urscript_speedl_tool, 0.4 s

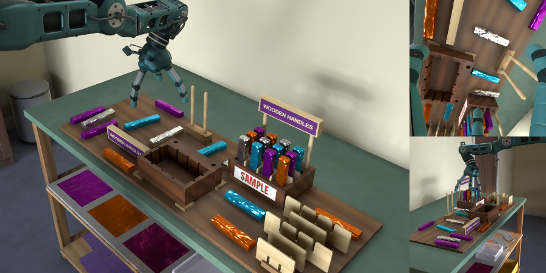R -121 603 1158, 6 99 13, 82 -12 56, 148, tips 0 -84 153, 73 42 153, -73 42 153. Base. Camera 834, 1 55 84, 100 -2 0

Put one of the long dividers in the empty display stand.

speedl(in_tool([-0.311, 0.175, 0.015, -0.44, 0.12, -0.57]), a=5)
rq_move(0)
set_thumb([0.000, 0.000, 0.000])
set_index([0.000, 0.000, 0.000])
set_middle([0.000, 0.000, 0.000])
set_base([0.000, 0.000, 0.000])
